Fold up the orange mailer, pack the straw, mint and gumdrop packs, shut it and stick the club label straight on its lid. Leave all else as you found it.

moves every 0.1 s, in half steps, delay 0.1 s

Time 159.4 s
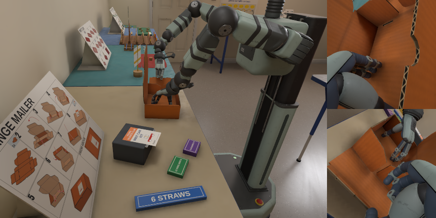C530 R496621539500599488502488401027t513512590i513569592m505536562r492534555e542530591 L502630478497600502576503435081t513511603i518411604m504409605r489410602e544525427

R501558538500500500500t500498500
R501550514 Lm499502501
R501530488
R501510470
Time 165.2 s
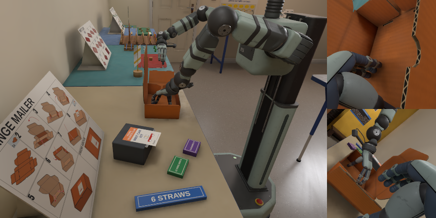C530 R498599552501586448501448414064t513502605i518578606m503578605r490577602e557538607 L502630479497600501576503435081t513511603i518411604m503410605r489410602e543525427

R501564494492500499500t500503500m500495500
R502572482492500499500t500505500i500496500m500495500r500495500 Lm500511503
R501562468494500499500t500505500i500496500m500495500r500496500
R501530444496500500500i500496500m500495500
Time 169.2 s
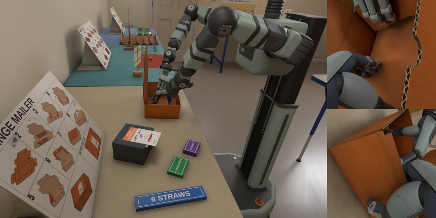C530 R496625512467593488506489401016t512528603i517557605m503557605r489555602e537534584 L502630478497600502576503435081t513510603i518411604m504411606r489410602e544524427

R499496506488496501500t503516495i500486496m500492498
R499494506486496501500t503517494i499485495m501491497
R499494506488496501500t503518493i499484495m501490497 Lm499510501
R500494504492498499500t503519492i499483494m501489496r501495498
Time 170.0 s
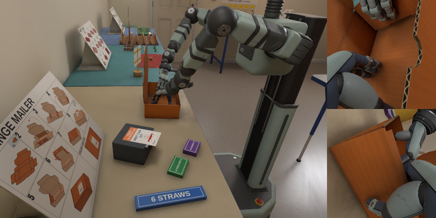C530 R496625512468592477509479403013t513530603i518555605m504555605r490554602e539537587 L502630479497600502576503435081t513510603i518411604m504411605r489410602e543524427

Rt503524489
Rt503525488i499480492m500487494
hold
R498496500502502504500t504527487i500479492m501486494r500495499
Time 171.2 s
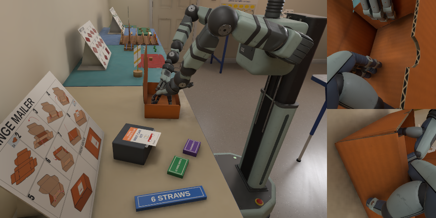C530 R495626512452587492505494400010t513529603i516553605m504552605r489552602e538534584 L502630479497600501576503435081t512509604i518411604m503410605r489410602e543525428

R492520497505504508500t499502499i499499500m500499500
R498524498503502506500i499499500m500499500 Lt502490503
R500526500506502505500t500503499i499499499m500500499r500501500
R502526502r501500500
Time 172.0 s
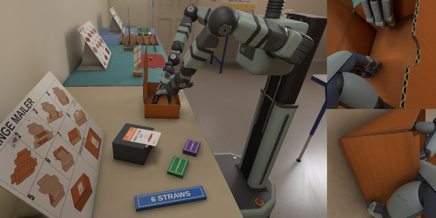C530 R495628511453588499502500400016t511527603i514555604m504555605r490555602e536534580 L502630479497600501576503435081t513511603i518411604m503411605r489410602e543525428

R505486490506502480500t502499500i501500501m500501500r500501500
R505484492503502484500
R504490498499500490500i504500500 Lt501489503
R504494502495498494500t502515497i503493498m500496499r500496501 Lm500509502
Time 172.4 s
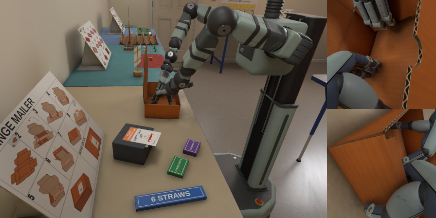C530 R496626510464593502501502400022t512523604i515557606m504557605r490556602e535530578 L502630479497600502576503435081t513511603i518411604m504411605r489410602e543524427

R502496504492498495500t503527490i502486495m500493497
R502498504490496497500t505536481i500479492m500489495 Lt500489503
R502496500488494499500t506535479i499480492m500490496
R502494498486494499500t506534479i499479491m500489496r500497499
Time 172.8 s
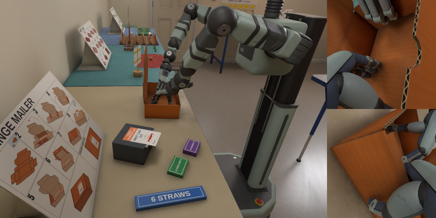C530 R496626512466594495503496400007t512532602i518551604m504552604r490553603e536532581 L502630479497600502576503435081t513511603i518411604m503411605r489410602e543524427

R502492498486494501500t506532480i499479490m500489496r501491497e510518525
R502490498486496501500t506532480m500488495
R500488498486496501500 Lm500508502
R500488498486496501500m501489495
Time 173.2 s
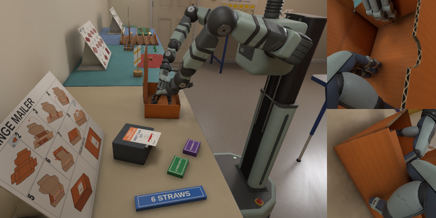C530 R496626513467593485507486401005t511533602i515551604m502551604r490551602e538536586 L502630479497600502576503435081t513511603i518411604m504411605r489410602e544524427

R500486500486496501500
R500488500488496501500
R500490498494498501500
hold
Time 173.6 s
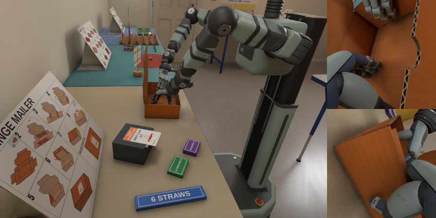C530 R496626513468592477510479403005t512533602i515551604m503551605r490551603e539538588 L502630479496600502576504435081t513511603i518411604m504411605r489410602e544524427

Lm500507502
hold
Lm500507501
Rr500492496
R498494496503502508500 Lt501489502m500506501
R496500496511506517500 Lm500506502
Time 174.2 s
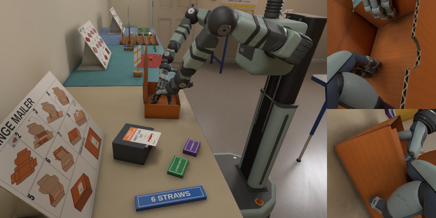C530 R496626513466591479510481402005t512533602i515550604m503551605r489551602e539538587 L502630479497600502576504435081t512511603i518411604m503411605r489410602e544524427

R496502496514508523500 Lt501490502
R494504495516508525500
R496508498512508519500
R498516498507506511500t506531481i502482492r501493497
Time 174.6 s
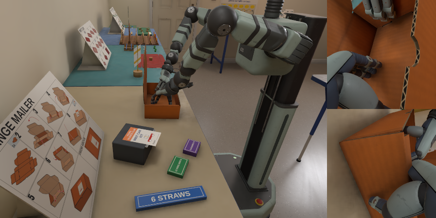C530 R494627512451587490506492401003t512534602i515549603m503550604r489550602e538536585 L502630478498600501577502436081t512510603i518411604m502410605r489410602e543524428

R500524500505504506500t505529483i502484493r501494498 Lt501491503m502507502
R500530500505502506500t505528484i502486494m501492496 Lm503507502
R500534500t504525487i501488495m500494497r500497499
R500536502t503520491i498492497m500496498 Lt503493502
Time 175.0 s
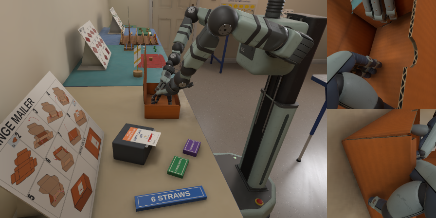C530 R494627512447585493505494400003t512533602i517548603m504549604r490550602e537536584 L502630478497600501577503436081t511509604i518411604m502410605r489410602e543525428

R500536502t501510497i500496499m500498499r500499500 Lm504508501
R500536502t500501500i502500500m501500500r501500500
R500536502m500501500 Lt503494502
Rt501503499i501501500r500501500 Li500501500m502506501r500501500
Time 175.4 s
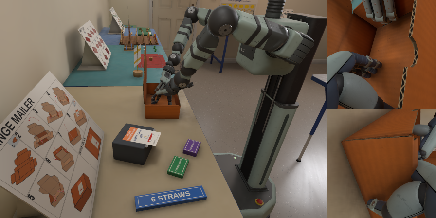C530 R494628511448585493505494400008t512528604i519548603m504549604r490550602e537537583 L502630478497600501577503436081t512509604i518411604m504411605r489410602e543525428

R501524506t501504498i500501500 L508496495t501496501m500502500r500502500e503498488
R501510506t501503498i500502500m500502500r500502500 L508458497t500491502i500504501m500503500r500504500
R503498506t501501498i501505500m500505500r500505500 L502424500t500501500i500502501m499502500
R505488506502502502500t501502498i501502500m500502500r500503500 L504406500t500501500i500503501r500499500
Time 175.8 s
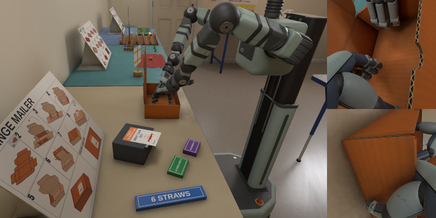C530 R493627511448585493505495400011t512528602i519550603m504552604r490552602e537536584 L502622478499600501576501435077t513503605i518414605m504414605r489414603e546518426

R509474507502502498500t501496500i500505501m500505501r500506500 L506404501t500501499i500503500m500503500r500502500
R512464503501500492500t501495502m500503501r500503500e509476509 L506408501t500494501i500503501m500502500r500503500
R510460501501500486500t500491503i499508502m500506501r500506500e509474507 L504436500t500501500i500499500m500501500r500501500
R510460501501500484500t500496502i499504501m500502501r500502500 L502472498t500499500i500501500m500501500r500501500
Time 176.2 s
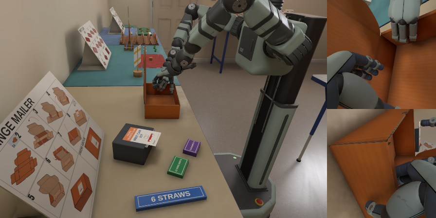C530 R495620512452588494504495400021t513523604i519556605m504557605r490558602e539530586 L503604478498600500576502435074t513502605i518416606m503416605r489415602e554505424

R508458499501500484500t500494501i499505501m500505501r500504500 Lt500490501i500507501m500504500r500501500
R508458499500500482500t500499500i499501500m500501500r499500500 L500502498502500500500t501478501i499511501m500507500
R508458499500500482500t500496500i499503500m500503500r500503500 Lt500504499i500494498m500499500r500499500
R510456499501500484500t500499500i500501500m499500500r500500501 Li500490497m500497500r500501500
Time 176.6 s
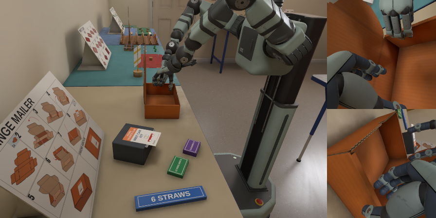C530 R497611512464593494503495400029t513519604i518560605m504560605r489561602e542523586 L503604478499600501576502435055t513491606i517427608m503420605r489416602e554504424

R510456499501500484500t500496500i500504500m500503500r500503500 Li501490497
R508458499501500484500t500494500i500506500m500506500r500506500 Li500495498
R506470499501500488500t500491500i500508500m500509500r500509500 Li500496498
Li500496498
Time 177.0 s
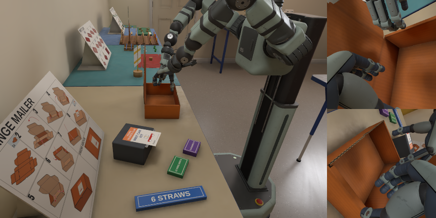C530 R499603512474596495503495400041t513513604i518567605m503566606r490567602e544518586 L503604478499600501576502435072t513504605i517421607m503417605r489417602e554504424

hold
R502500498
hold
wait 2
R504500498 L506498499
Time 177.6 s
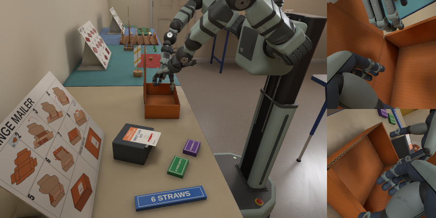C530 R499603512474597495503495400048t513509604i518570605m503570605r490570602e544517586 L503604478499600501576502435073t513504605i517420607m503417605r489417602e554504424

hold
hold
R504496502498502500500r500499500 L503500494500498500500r500499500
R504480518494512499500t500499500i500501500m500501500r500501500 L503498468500484500500r500500499
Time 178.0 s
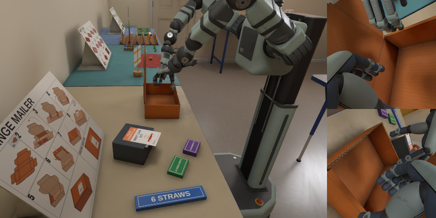C530 R499603512475597494503495400048t513509604i518570605m503570605r490570602e544518586 L503604477499600501577502436073t513504605i517420607m503417605r489416602e554504423

R507462537492524499500 L505498442500470500500t500497500i500494498m500501500r500501500
R510462549490532497500t500498500i500503500m500502500r500503500 L508496430500462502500t500491501i500498499m500503500
R509474553488536497500i500501500r500501500 L508498428500462502500t500500499i500496499m500501500
R509482555486536497500t500497500i500503500m500503500r500503500 L504498428500462500500t500503500i500498499
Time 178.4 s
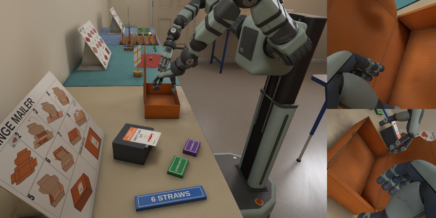C530 R500596522474596493481487403052t513507604i518572605m503572605r490572602e554517598 L504604464497600501590503457067t513499605i517420607m503419605r489417602e558502418

R507484555486536495500t500499500i500501500m500501500r500501500e553528559 L504498430500462500500i500497499
R507484555486536495500t500497500i500503500m500503500r500503500 L504498428498460500500
R509482555488536497500t500499500i500501500m500501500r500501500 L506498428498460500500t500499500r500501500
R509482555488536497500t500496500i500504500m500504500r500503500 L506498428500462500500t500499500i501497498
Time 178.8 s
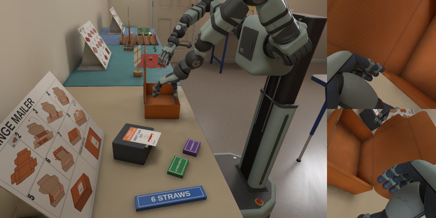C530 R502593534475596489455479413057t513505604i518574605m503574605r490575602e567524610 L504603448498600499599502486071t513503605i517421607m503418605r489418602e562500415

R507482553488536497500t500498500i500501500m500501500r500501500 L506498430500462502500t500497501i501494499m500501500
R507482555488538497500t500496500i500504500m500504500r500504500 L504498426498462502500t500491501i500498500m500504500
R507482555488536495500t500498500i500501500m500501500r500502500 L504498428500462500500t500500499i500496498m500501500
R509484553486536495500t500496500i500503500m500504500r500504500 L504498428500460500500i500499499
